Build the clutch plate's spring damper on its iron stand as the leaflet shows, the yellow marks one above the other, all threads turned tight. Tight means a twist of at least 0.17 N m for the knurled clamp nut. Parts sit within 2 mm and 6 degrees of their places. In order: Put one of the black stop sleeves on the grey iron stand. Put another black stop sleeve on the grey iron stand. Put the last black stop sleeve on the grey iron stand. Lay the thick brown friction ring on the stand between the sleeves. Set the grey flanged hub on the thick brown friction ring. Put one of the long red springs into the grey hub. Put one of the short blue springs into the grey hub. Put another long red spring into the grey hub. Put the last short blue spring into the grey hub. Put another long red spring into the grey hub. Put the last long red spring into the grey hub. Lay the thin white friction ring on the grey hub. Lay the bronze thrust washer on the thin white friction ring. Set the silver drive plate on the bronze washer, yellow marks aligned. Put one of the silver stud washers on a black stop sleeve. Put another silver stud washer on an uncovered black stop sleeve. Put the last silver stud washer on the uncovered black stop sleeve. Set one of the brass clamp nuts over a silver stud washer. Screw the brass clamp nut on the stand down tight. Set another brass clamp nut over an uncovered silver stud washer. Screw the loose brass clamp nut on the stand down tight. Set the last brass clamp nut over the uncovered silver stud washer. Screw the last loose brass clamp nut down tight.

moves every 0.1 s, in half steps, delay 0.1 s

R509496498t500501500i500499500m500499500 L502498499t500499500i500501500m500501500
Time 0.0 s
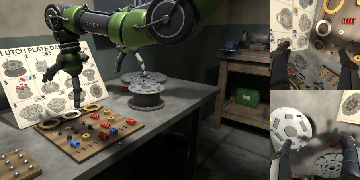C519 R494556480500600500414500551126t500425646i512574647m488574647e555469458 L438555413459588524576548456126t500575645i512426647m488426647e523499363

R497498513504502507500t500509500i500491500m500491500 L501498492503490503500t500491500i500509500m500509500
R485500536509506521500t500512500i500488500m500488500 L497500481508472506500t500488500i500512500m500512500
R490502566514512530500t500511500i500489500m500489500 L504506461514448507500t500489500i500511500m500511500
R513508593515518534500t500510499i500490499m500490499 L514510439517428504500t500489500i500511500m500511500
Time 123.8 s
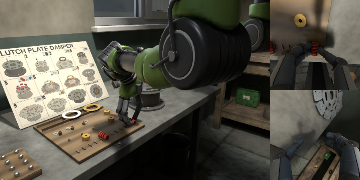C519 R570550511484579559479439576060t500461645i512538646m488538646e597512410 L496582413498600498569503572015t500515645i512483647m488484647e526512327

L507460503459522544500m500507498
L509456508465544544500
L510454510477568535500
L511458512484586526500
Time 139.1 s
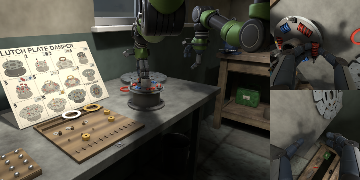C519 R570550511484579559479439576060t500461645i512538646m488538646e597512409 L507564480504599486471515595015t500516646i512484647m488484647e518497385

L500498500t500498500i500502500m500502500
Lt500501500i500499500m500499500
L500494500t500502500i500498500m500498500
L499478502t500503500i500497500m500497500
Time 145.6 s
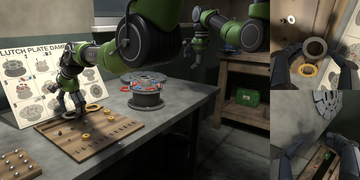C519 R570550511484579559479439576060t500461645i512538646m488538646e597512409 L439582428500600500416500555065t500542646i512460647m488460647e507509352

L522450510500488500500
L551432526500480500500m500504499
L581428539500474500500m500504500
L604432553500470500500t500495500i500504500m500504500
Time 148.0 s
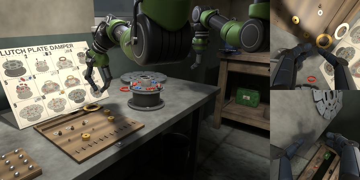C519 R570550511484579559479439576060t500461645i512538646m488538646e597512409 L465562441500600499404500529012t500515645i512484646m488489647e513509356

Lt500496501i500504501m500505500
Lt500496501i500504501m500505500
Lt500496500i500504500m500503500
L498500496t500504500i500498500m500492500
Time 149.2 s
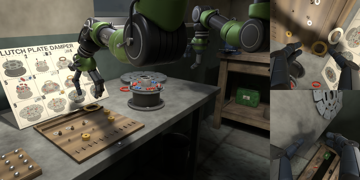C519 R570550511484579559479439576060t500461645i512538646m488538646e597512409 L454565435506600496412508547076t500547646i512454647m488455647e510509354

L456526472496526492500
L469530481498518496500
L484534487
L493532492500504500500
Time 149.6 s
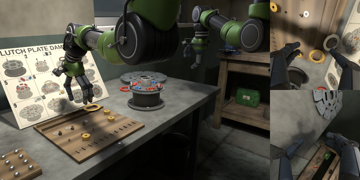C519 R570550511484579559479439576060t500461645i512538646m488538646e597512409 L446569430511599492421513560080t500549645i512452647m488452647e506509355

L498524496
L500516497
hold
L501502498
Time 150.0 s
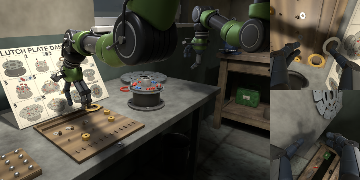C519 R570550511484579559479439576060t500461645i512538646m488538646e597512409 L445574429511599492422513561080t500549645i512452647m488452647e506508355

hold
hold
L501502498
L503506497
L503510497
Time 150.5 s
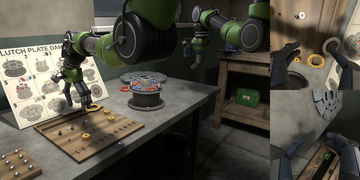C519 R570550511484579559479439576060t500461645i512538646m488538646e597512409 L445574429511599492422513561080t500549645i512452647m488452647e506508355

L503512497
L501514498
L501514498
L501514498
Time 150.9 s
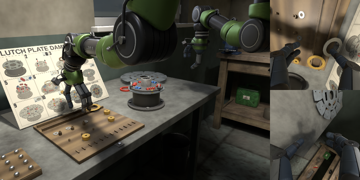C519 R570550511484579559479439576060t500461645i512538646m488538646e597512409 L445577429511599492422513561080t500549645i512452647m488452647e506508355

L503516497
L503514497
L503514497
L505506494
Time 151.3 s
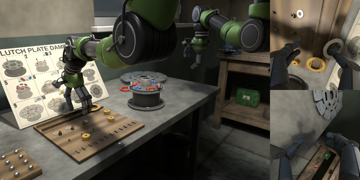C519 R570550511484579559479439576060t500461645i512538646m488538646e597512409 L446579429510599492422513561080t500549645i512452647m488452647e506508355

L506500492
L508494491
L509492489
L510490488
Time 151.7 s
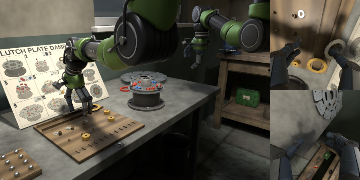C519 R570550511484579559479439576060t500461645i512538646m488538646e597512409 L446580428510599492422513561080t500549645i512452647m488452647e506509354

L510490488
L511492486498500499500
L510494488
L508496486
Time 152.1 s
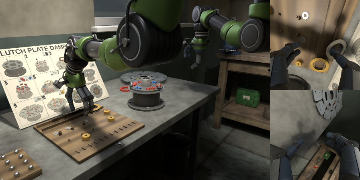C519 R570550511484579559479439576060t500461645i512538646m488538646e597512409 L448578427511599492422513561080t500549645i512452647m488452647e508509353

hold
L502500494
L501500496
L503502493
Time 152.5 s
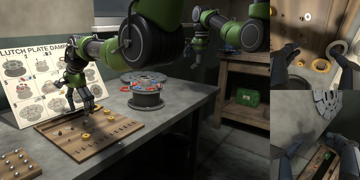C519 R570550511484579559479439576060t500461645i512538646m488538646e597512409 L449578425511599491422514561080t500549645i512452647m488452647e509510351

L506500489
L508502486
L510504485
L510506485
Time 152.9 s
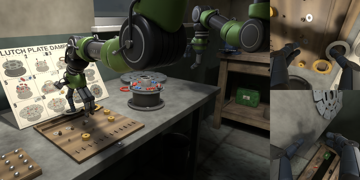C519 R570550511484579559479439576060t500461645i512538646m488538646e597512409 L449578424511599491422514561080t500549645i512452647m488452647e509510350

L508504486
L508502486
L508500486
L510500485
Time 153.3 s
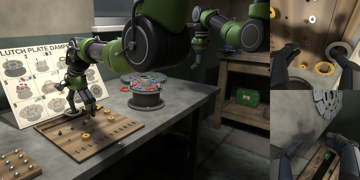C519 R570550511484579559479439576060t500461645i512538646m488538646e597512409 L451579422511599491422514561080t500549645i512452647m488452647e511510349

L510500485
hold
hold
hold
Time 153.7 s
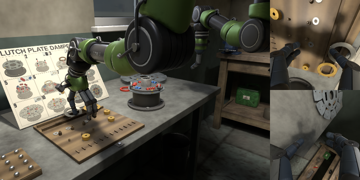C519 R570550511484579559479439576060t500461645i512538646m488538646e597512409 L452579420511599491422514561080t500549645i512452647m488452647e512511347

hold
hold
hold
L501496498
L501494498
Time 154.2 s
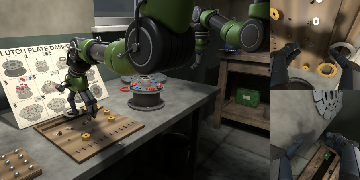C519 R570550511484579559479439576060t500461645i512538646m488538646e597512409 L452579420511599491422514561080t500549645i512452647m488452647e512511346

L501492498
L501490498
L500490497
L500488497
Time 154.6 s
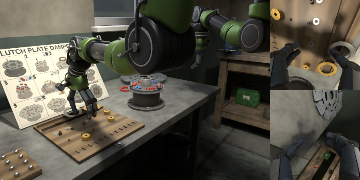C519 R570550511484579559479439576060t500461645i512538646m488538646e597512409 L452578420511599491422514561080t500549645i512452647m488452647e512511346

L500484497
L499478502502500501500
L483480515505500504500
L467486532508500509500
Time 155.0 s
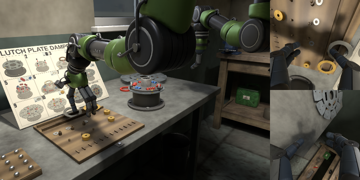C519 R570550511484579559479439576060t500461645i512538646m488538646e597512409 L452576420511599491422514561080t500549645i512452647m488452647e512511346

L450494547510500513500
L445500553512500514500
L448504548510500513500
L457504540510500510500
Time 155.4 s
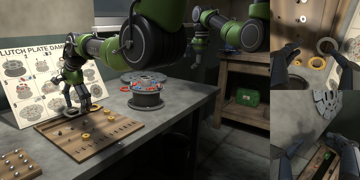C519 R570550511484579559479439576060t500461645i512538646m488538646e597512409 L444575428505600496422506562080t500549645i512452647m488452647e509510350

L472502526507500508500
L483500515
hold
hold
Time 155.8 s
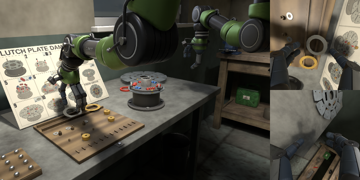C519 R570550511484579559479439576060t500461645i512538646m488538646e597512409 L439576432501600500421501562080t500549645i512452647m488452647e506509354

hold
hold
L513500487
L525504479
L526508477
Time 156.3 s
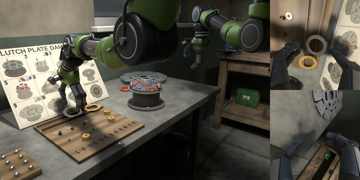C519 R570550511484579559479439576060t500461645i512538646m488538646e597512409 L440576432500600500421500562080t500549645i512452647m488452647e506509354

L518510484
L508512493
L503512497
L501514498
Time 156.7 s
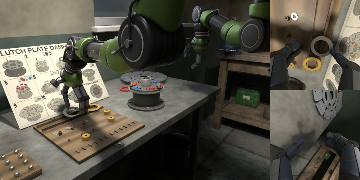C519 R570550511484579559479439576060t500461645i512538646m488538646e597512409 L442578429500600500421500562080t500549645i512452647m488452647e509510351

L501512498
L500510500
L496506502
L493502505502500501500
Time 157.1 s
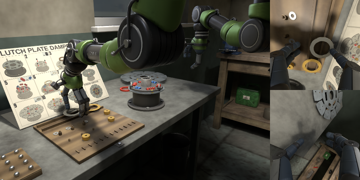C519 R570550511484579559479439576060t500461645i512538646m488538646e597512409 L442580430500600500421500562081t500550645i512452647m488452647e509510351

L491498505
L488498508
L485498509
L486502512
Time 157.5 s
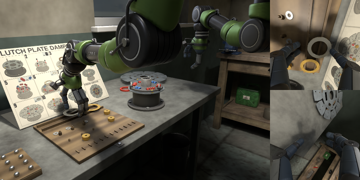C519 R570550511484579559479439576060t500461645i512538646m488538646e597512409 L441580431500600500421500562081t500550645i512452647m488452647e508509352

L488508508
L493510505
L496508502
hold
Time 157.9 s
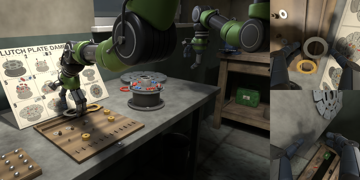C519 R570550511484579559479439576060t500461645i512538646m488538646e597512409 L439581433500600500421500562081t500550645i512452647m488452647e506508355

hold
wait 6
L504500495498500499500
L509500492497500497500
L512500489
